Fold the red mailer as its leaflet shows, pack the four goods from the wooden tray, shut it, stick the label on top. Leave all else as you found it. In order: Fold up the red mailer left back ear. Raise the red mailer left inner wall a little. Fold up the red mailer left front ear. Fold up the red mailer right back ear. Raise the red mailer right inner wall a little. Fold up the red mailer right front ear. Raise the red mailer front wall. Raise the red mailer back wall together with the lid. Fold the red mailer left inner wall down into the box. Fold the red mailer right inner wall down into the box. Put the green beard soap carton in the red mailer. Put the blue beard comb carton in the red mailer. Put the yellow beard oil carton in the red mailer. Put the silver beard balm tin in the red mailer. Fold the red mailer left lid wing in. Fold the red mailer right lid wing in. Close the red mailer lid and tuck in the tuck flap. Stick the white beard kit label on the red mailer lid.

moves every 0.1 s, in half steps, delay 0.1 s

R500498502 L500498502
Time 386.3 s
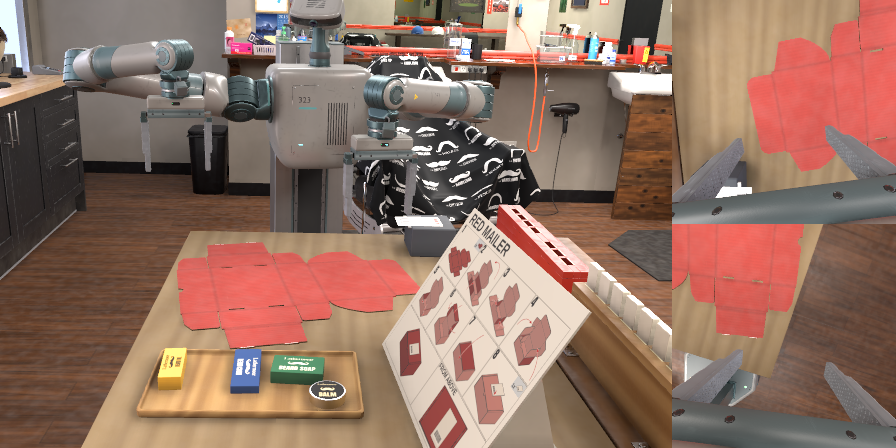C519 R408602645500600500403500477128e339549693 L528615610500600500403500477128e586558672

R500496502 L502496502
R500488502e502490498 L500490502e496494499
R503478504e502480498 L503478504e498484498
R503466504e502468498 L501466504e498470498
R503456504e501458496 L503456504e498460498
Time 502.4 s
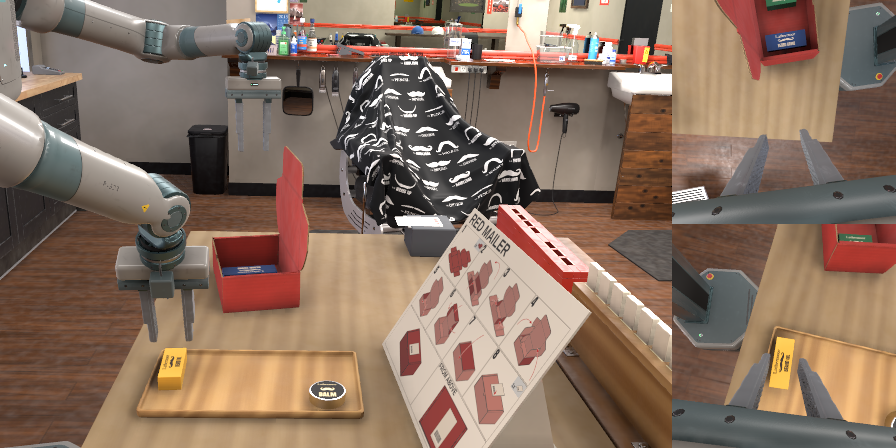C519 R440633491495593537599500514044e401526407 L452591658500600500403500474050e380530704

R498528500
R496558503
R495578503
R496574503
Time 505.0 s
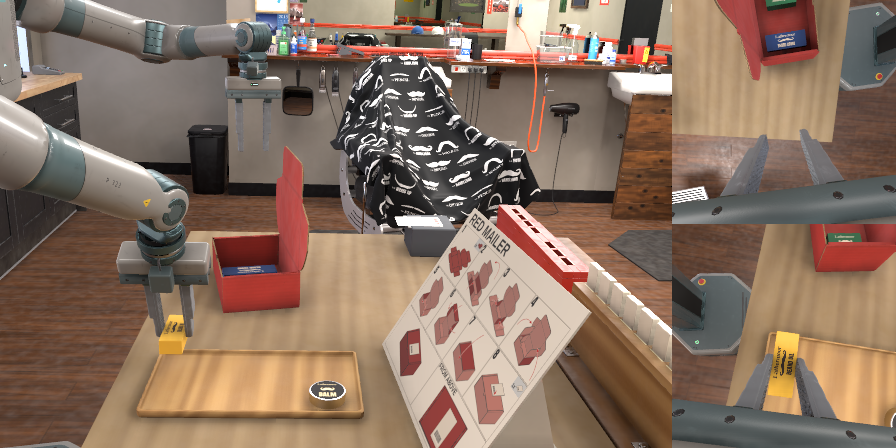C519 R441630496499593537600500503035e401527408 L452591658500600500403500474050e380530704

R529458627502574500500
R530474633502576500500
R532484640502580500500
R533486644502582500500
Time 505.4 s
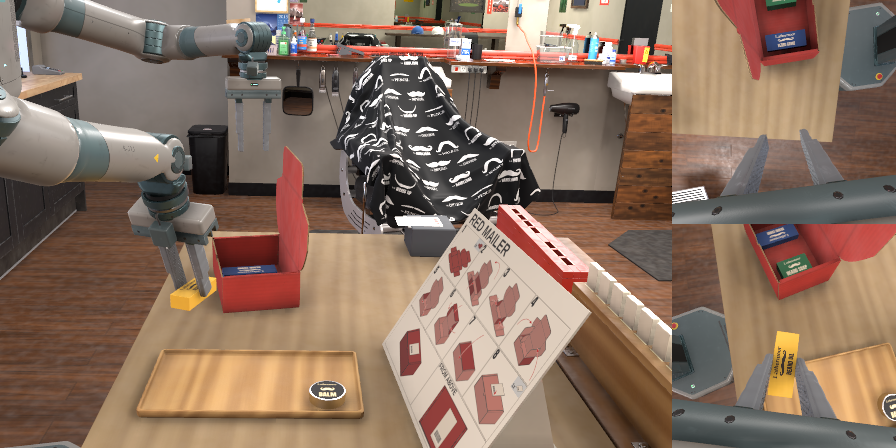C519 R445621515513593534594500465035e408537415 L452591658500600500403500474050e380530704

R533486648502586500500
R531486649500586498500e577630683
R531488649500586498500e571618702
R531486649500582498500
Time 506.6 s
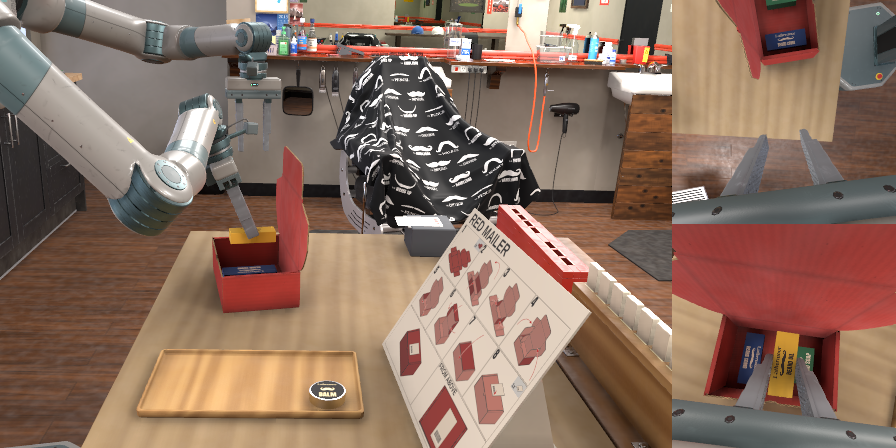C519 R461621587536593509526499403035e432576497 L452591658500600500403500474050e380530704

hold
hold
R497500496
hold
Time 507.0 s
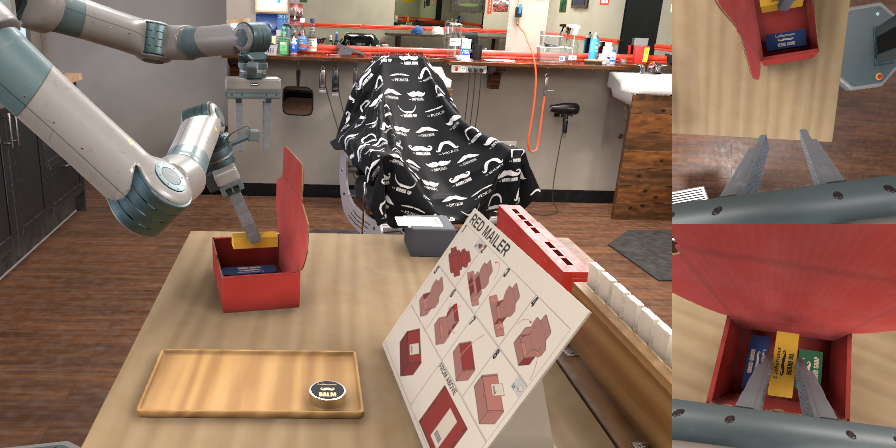C519 R461624589536593510526500403035e431577499 L452591658500600500403500474050e380530704

hold
hold
R499498494
hold
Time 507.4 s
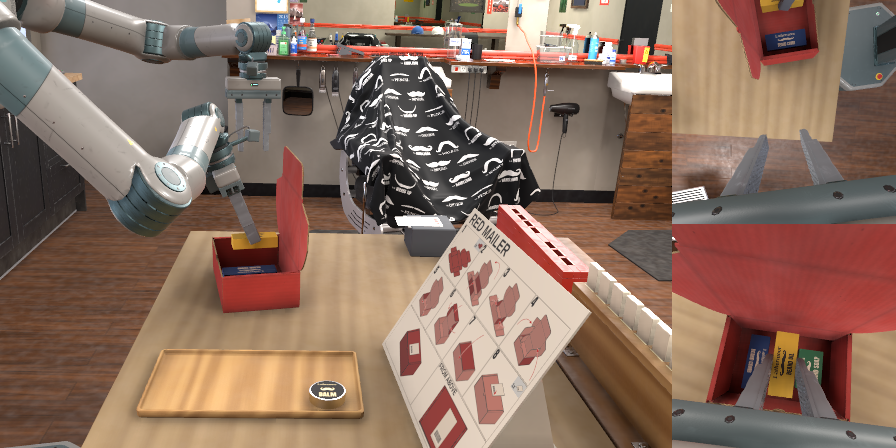C519 R461625589536593510526500404035e431577499 L452591658500600500403500474050e380530704

R499498494
hold
hold
hold
R497526496
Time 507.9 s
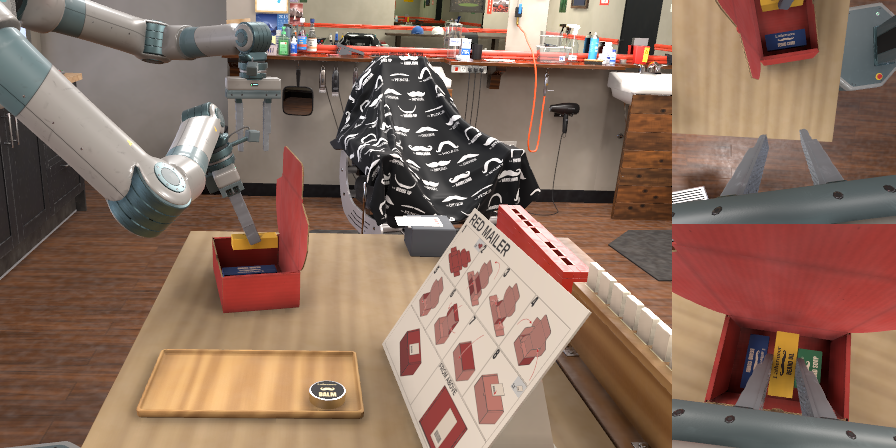C519 R461625588536593510526500404035e431577498 L452591658500600500403500474050e380530704

R495558497
R495592497
R498606498e471528498
R498600498
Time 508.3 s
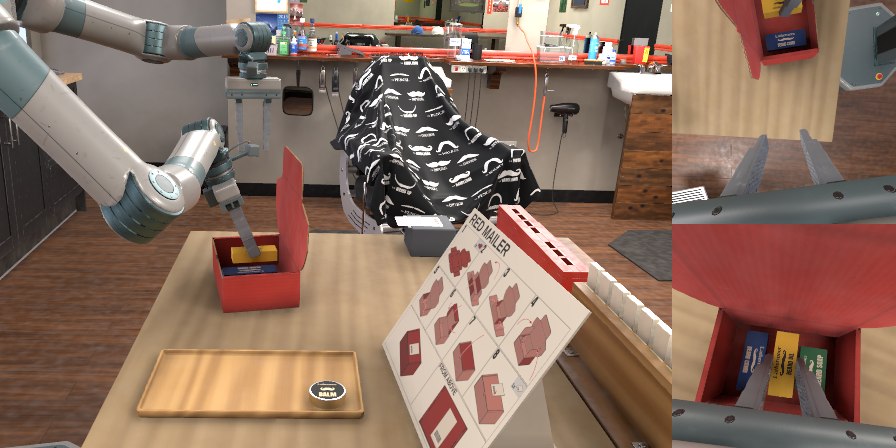C519 R461635588536593510526500403035e428579498 L452591658500600500403500474050e380530704

R500578498
R497548496
R497520496500500500510
hold
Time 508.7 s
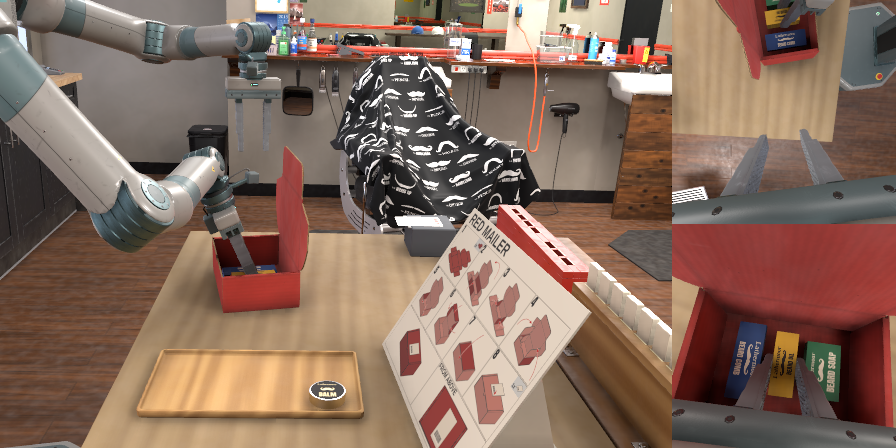C519 R461647588536593510526500404035e424583498 L452591658500600500403500474050e380530704

hold
hold
R500498498
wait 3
R500466498
R499432496
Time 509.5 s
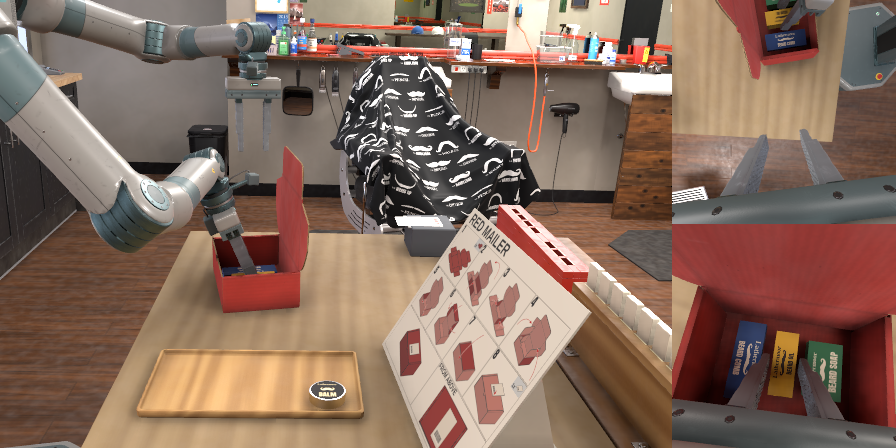C519 R461648588536593510526500404045e424583498 L452591658500600500403500474050e380530704

R502388491e536466495
R504366481e547456489
R517364452500496500500
R531382418500494500500
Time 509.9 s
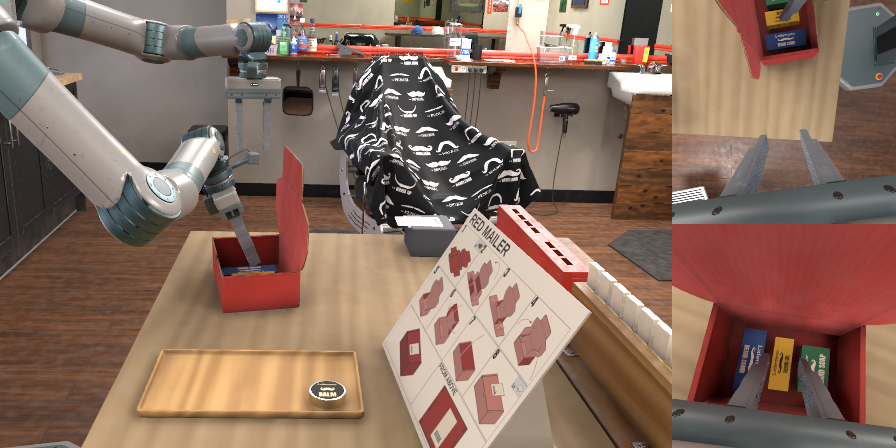C519 R461633587536593510526500404045e428579497 L452591658500600500403500474050e380530704

R546422381500488500500
R554458359500482500524
R558486348500480500500e497446340
R559498344498478500500
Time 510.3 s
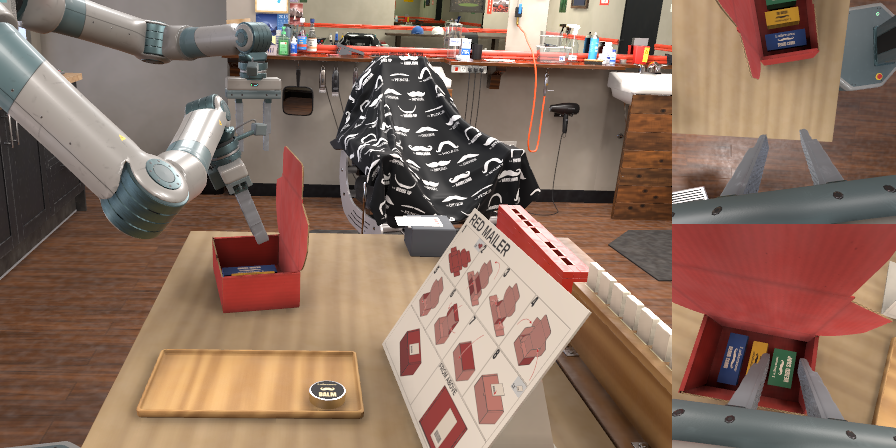C519 R467618572536593512532500405055e433572480 L452591658500600499403500474050e380530704

R559502344498478500500
R557504346500476500500
R557504346500476500500
R559504346500478500500
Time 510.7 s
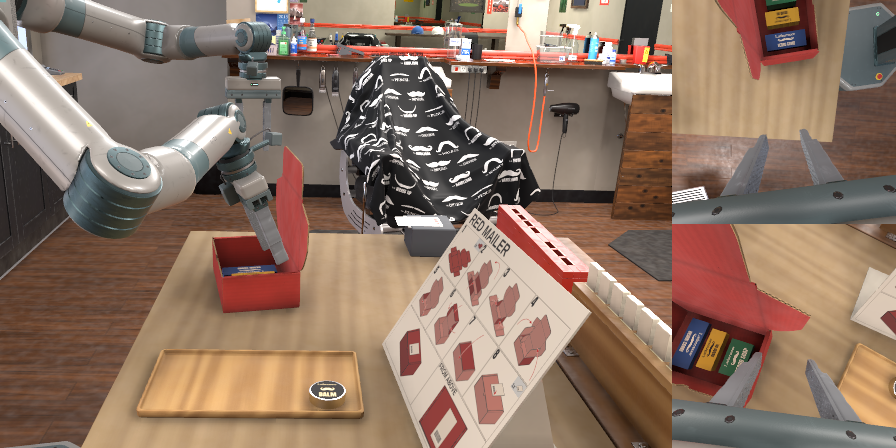C519 R477618546534593516544500410069e430562454 L452591658500600500403500474050e380530704

R559504344500478500500
R559502346500478500500
R559504346500478500500e462428412
R559502346500478498500
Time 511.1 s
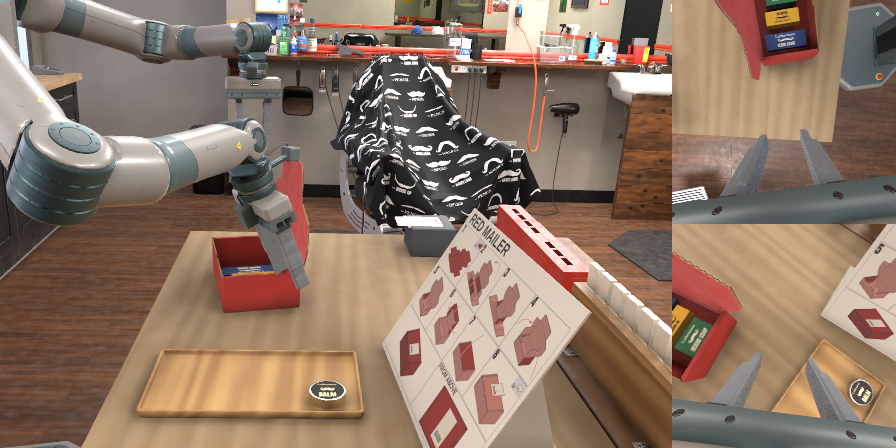C519 R487619521531593521555500417069e422551434 L452591658500600500403500474050e380530704

R559506346500478498500
R556510348500478498500
R553532357500480500500
R546554373500484500500
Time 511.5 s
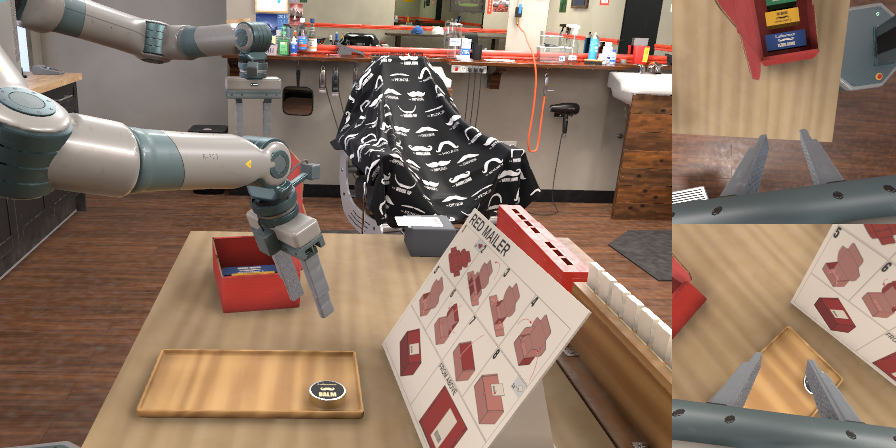C519 R497621496528593525566500424069e416540422 L452591658500600500403500474050e380530704

R532574412500488498500
R518576447498494498500
R504556479
R499530494
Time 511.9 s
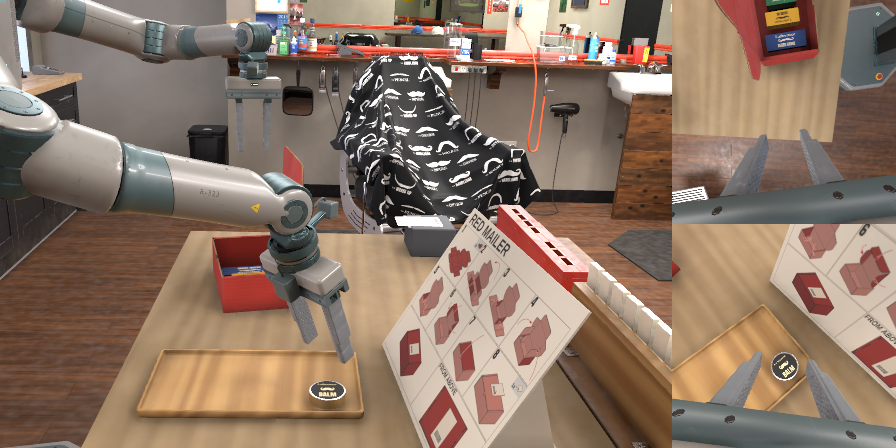C519 R503631478526593527571501430069e415541421 L452591658500600500403500474050e380530704

hold
hold
hold
hold
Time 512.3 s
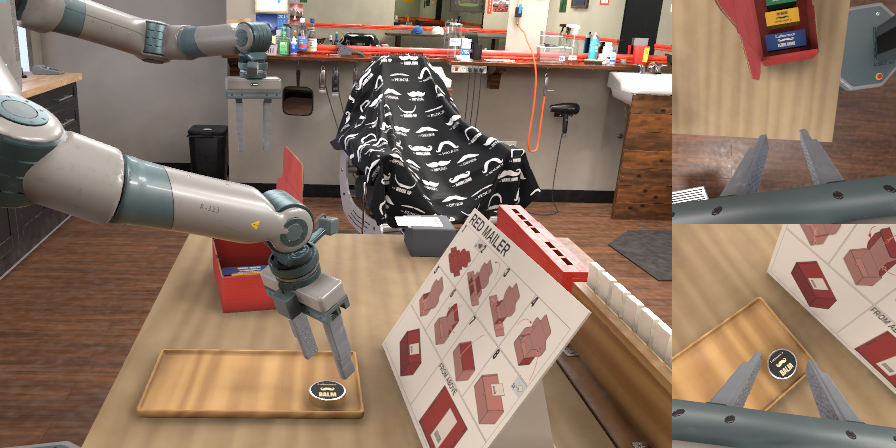C519 R504635478526593526571500430069e415543423 L452591658500600500403500474050e380530704

hold
R498496502
R499496504
hold
R499496504
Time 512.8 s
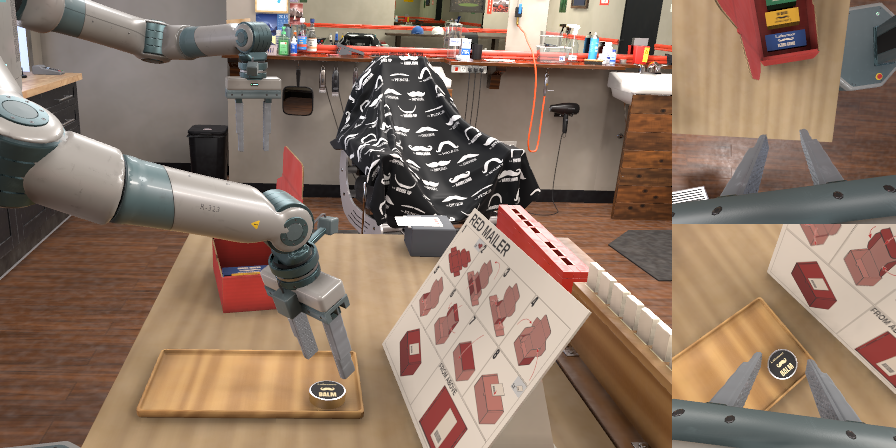C519 R504635478526593526571500430069e415543423 L452591658500600500403500474050e380530704

hold
hold
hold
R496516499500484500500
R495534497500468500500
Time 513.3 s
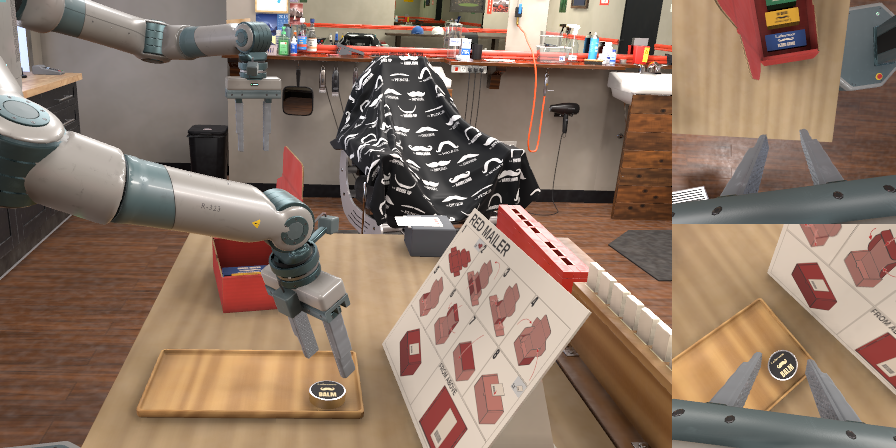C519 R504635478526593526571500430069e415543423 L452591658500600500403500474050e380530704

R493552495500458500500
R493558497502460500500
R495556497500472500500
R496546501500484500490
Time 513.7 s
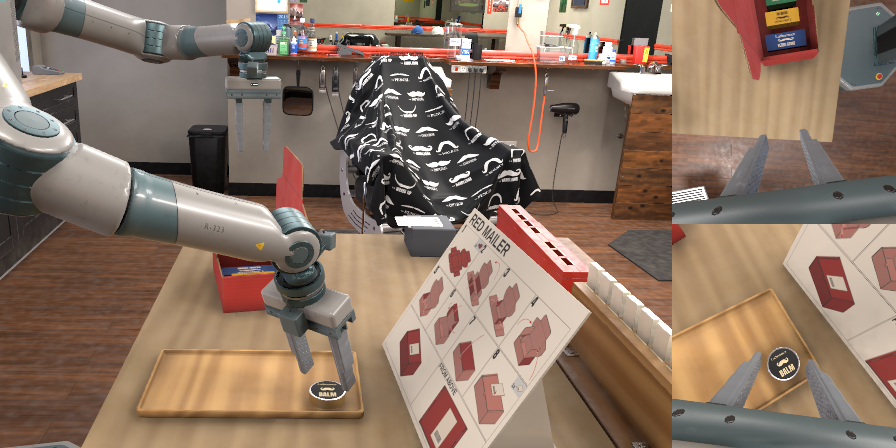C519 R503642477520593531583500445069e416547426 L452591658500600500403500474050e380530704

R498528500
hold
hold
hold
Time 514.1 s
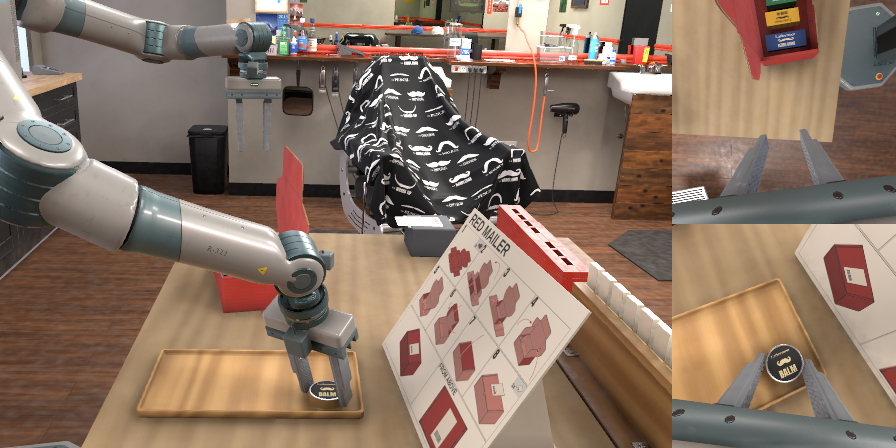C519 R503648477518593533587501451059e418551429 L452591658500600500403500474050e380530704

hold
R498498500500500498496
hold
hold
R496498501500500500496
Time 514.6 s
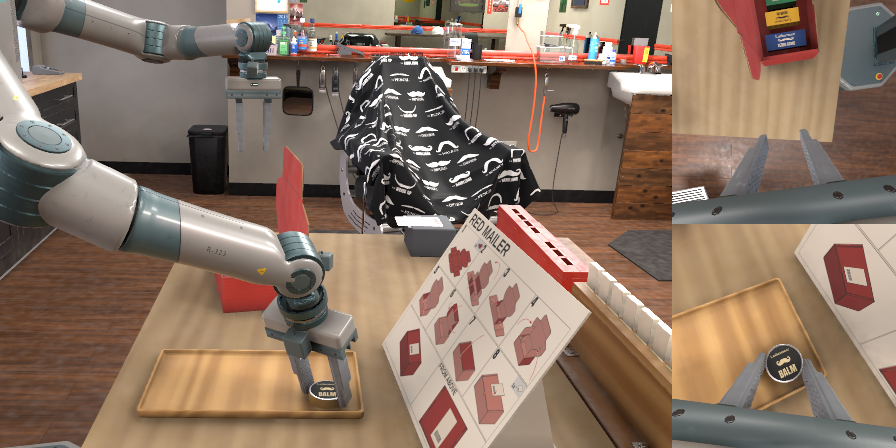C519 R503649477519593533587500451056e417551429 L452591658500600500403500474050e380530704

hold
R496498501500500500496
R498498500500500500505
hold
R498480500
R498448500
R496408509500504500500e500452469
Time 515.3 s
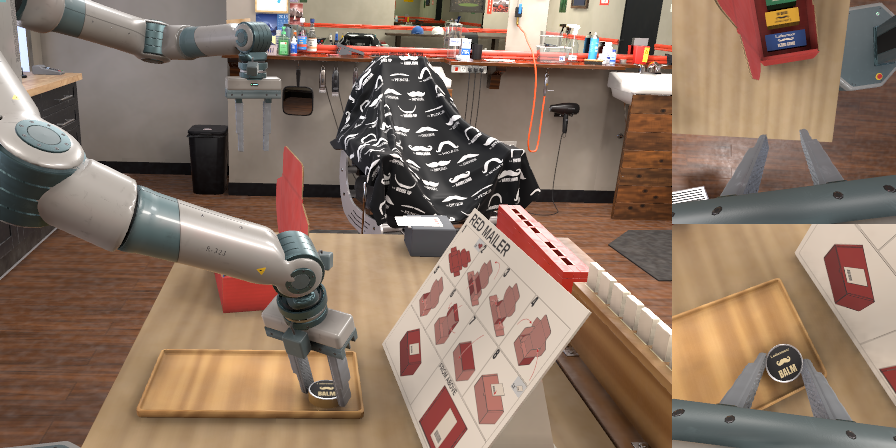C519 R503648477518593533587500451056e417550429 L452591658500600500403500474050e380530704

R489372525500512500500
R476368556500522500500
R463386593500534500500
R449420624500542500500
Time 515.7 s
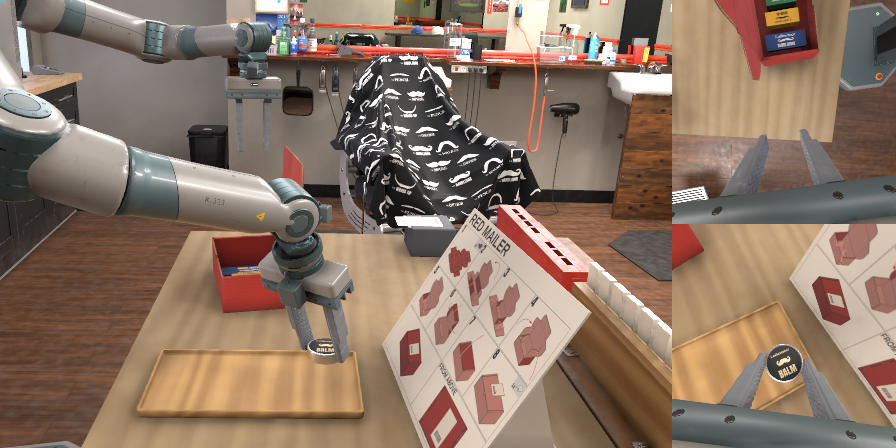C519 R501629482521593530583499444056e416541422 L452591658500600500403500474050e380531704

R443450646502546500500
R439472655502548500500
R435484658502548502500
R435486658502548500500
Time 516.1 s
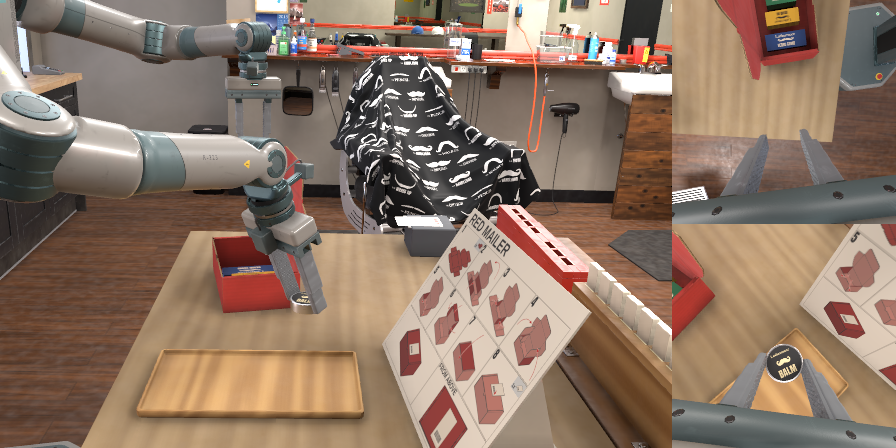C519 R492621505528593524566499425056e418542424 L452591658500600500403500474050e380531704

R435486658502548500500
R435486658502548500500e551580622
R435486656502550500500e550580641
R435486656502544500500e547576654
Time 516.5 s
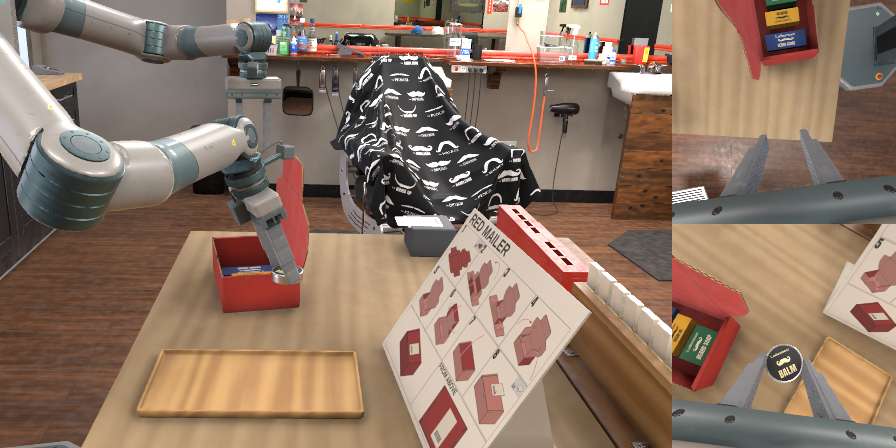C519 R482619531534593516544500410056e425555440 L452591658500600500403500474050e380531704

R435486658500532500500e542568659
R433492658500518500500e534560660
R433500656e523550657
R441516634e508544633
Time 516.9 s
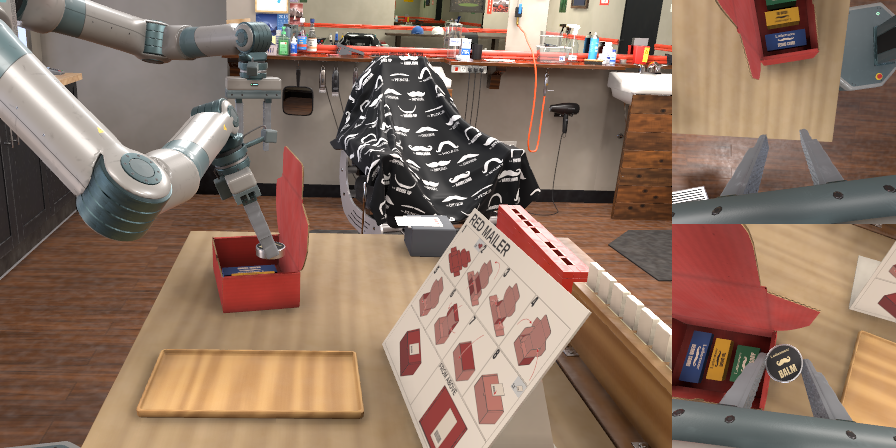C519 R472618557536593510527500404056e432566465 L452591658500600500403500474050e380530704

R457536600e495538597
R473542558e489528557
R485530527
R493514507
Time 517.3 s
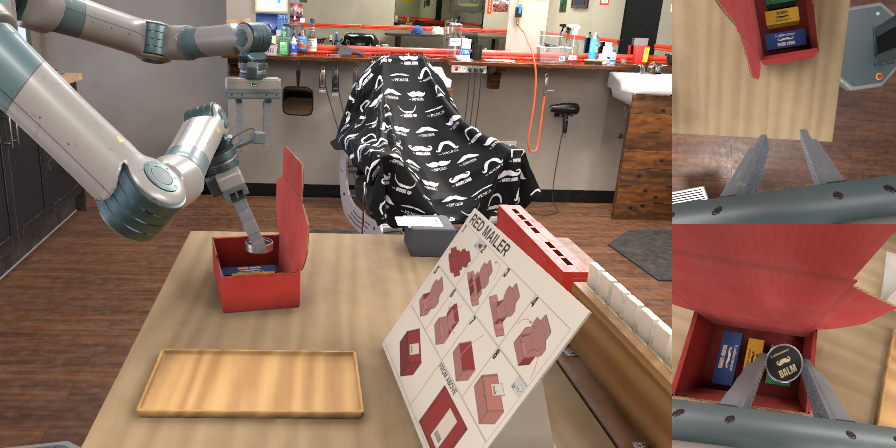C519 R465623574536593509526499404056e432573483 L452591658500600500403500474050e380530704

hold
hold
hold
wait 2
R499498496
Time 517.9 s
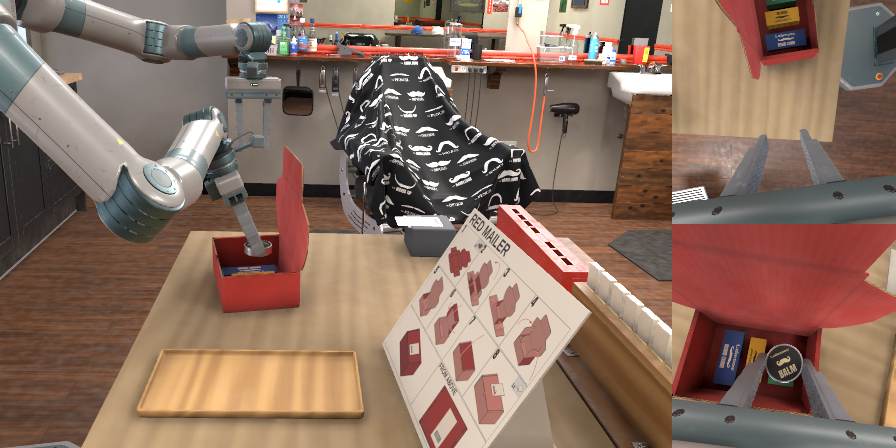C519 R465625574536593510527500404056e431574484 L452591658500600500403500474050e380530704

R499498494
hold
hold
hold
R498522498
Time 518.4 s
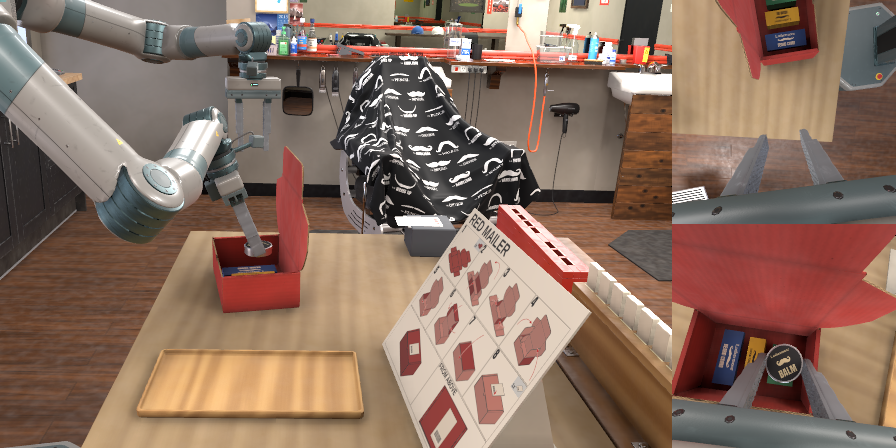C519 R465625574536593510527500404056e431574484 L452591658500600500403500474050e380530704

R498548498
R498578498
R498590498
R498584498
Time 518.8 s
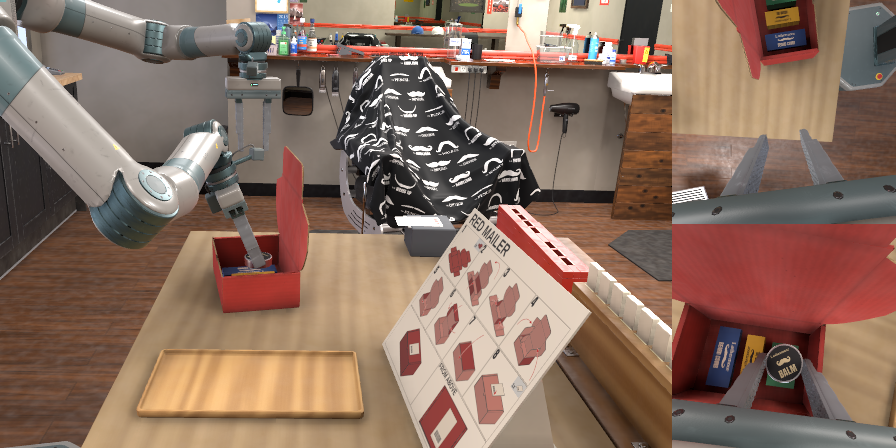C519 R465633574536593509527499404056e429576484 L452591658500600500403500474050e380530704

R498566498e484518501
R498540498
R497518496502500500510
R498504498502502500509
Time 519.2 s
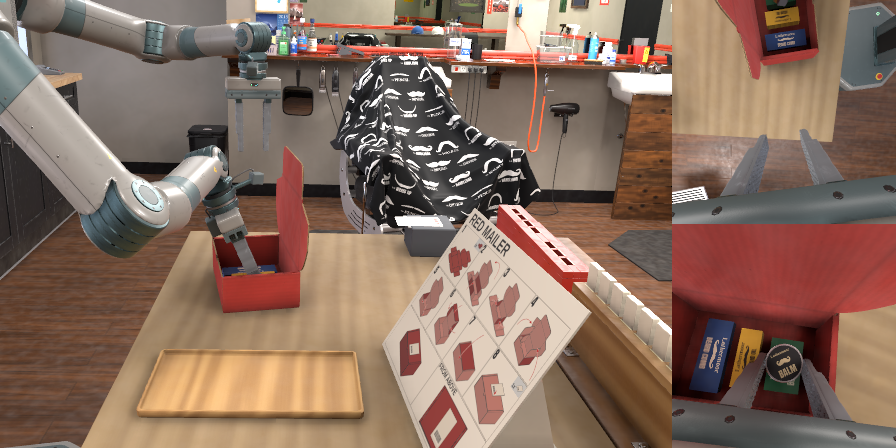C519 R465644574536593510527500404056e426580484 L452591658500600500403500474050e380530704

hold
R500498498500500500500
R500498498
hold
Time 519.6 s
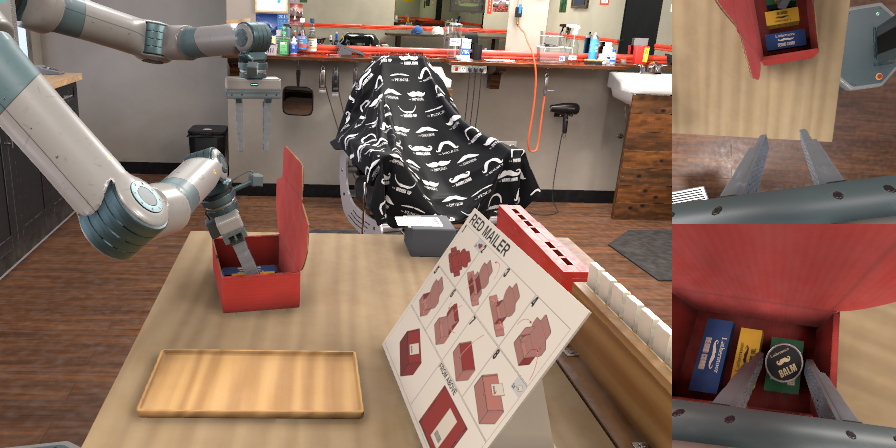C519 R465644574536593510526500404065e425580483 L452591658500600500403500474050e380530704

hold
R498466498 L511498475
R498432498 L527498450500500502500
R500398498498490500500 L547498419
R499384494495478503500e550446494 L561498398501500504500
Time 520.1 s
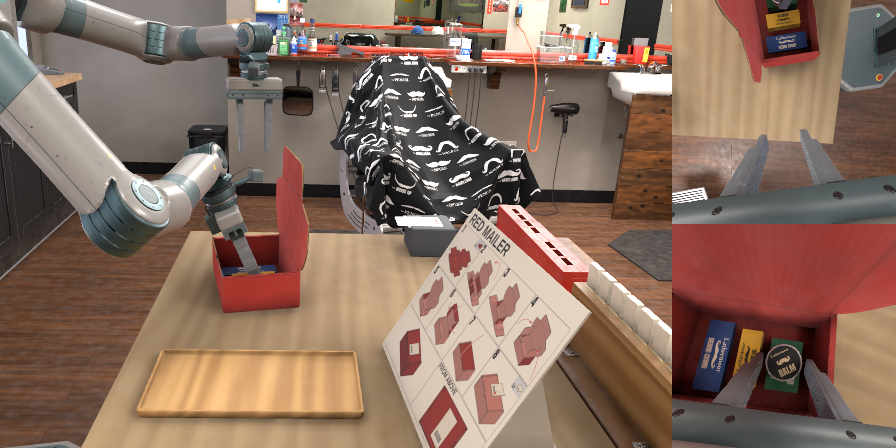C519 R464640574536593510527500404065e426579483 L453591655500600499403500474050e382531702

R500388490489458506500e560430486 L567498387
R501398484485440509485 L567496385500498502500
R501410475482428512500 L558496401
R502416469482424514500 L545496420500500500500
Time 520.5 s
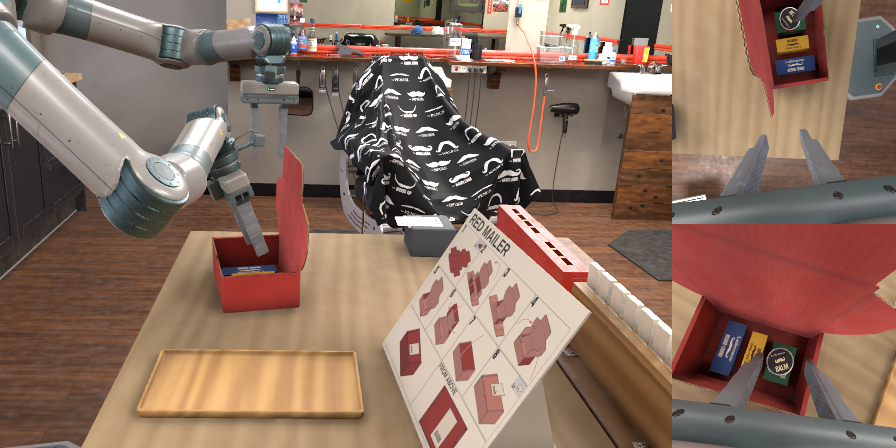C519 R465622573532594512545496411064e435570481 L464591639497600500403497474050e397532689

R502422461482424514500 L527498450
R505426454482424512500
R508428449482422512500
R510430447482422512500
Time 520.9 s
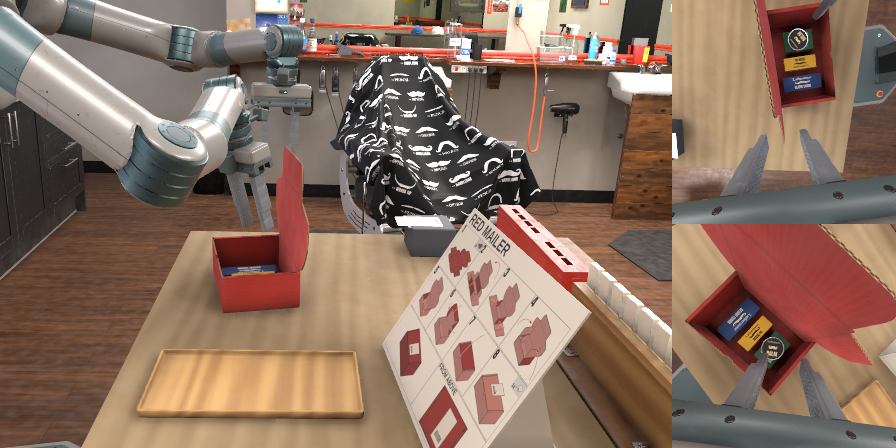C519 R466609567519597514578493438050e443556475 L470591628497600500403497474050e405532680

R513432444482422514500
R520434445482424514500
R533438451482424512500
R548446462482424512500
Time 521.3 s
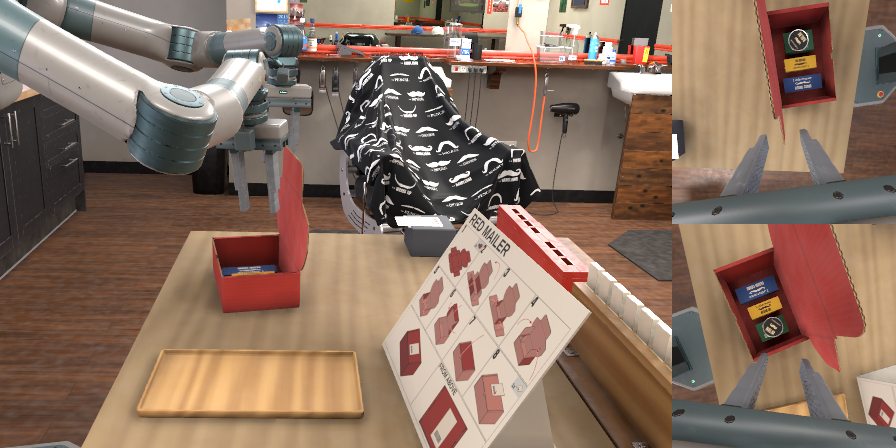C519 R468598558507599509598495479050e448543469 L470591628497600500403497474050e405533680

R568460481484432509500
R584474502485444509500
R589488517491464506500
R582498524
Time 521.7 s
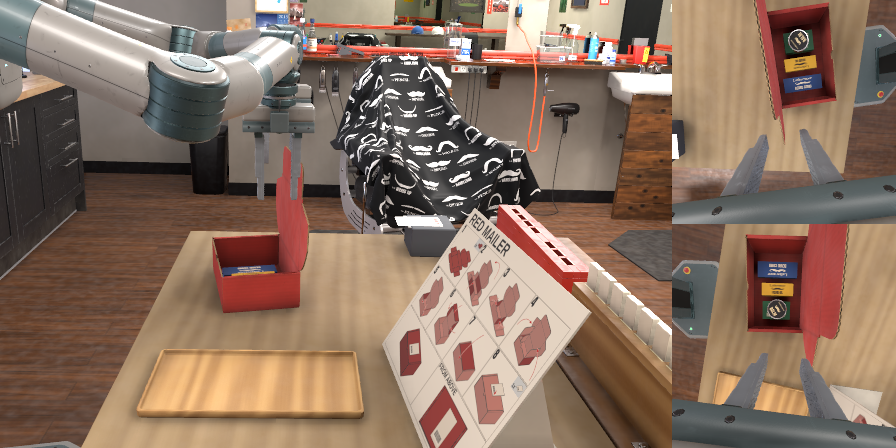C519 R478591554498600501598501518050e453533473 L470591628497600500403497474050e405533680

R555502520
R529502511
hold
hold
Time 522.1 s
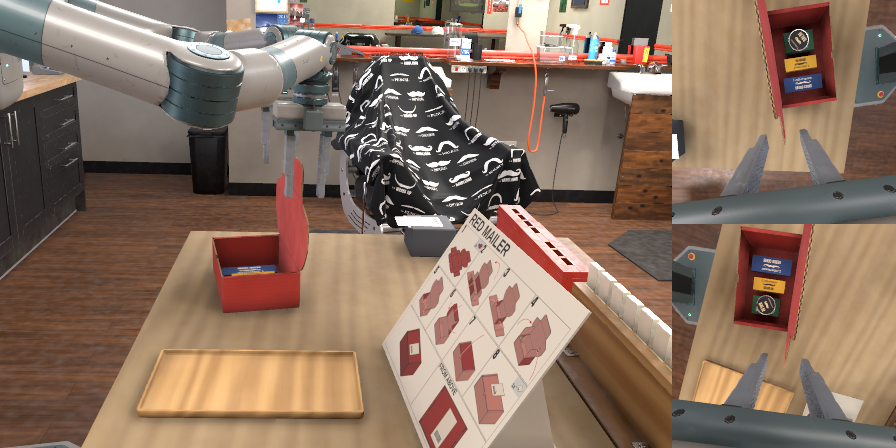C519 R489591557496600499597504526050e455531481 L470591628497600500403497474050e405533680

hold
hold
R498498500
hold
R496496501
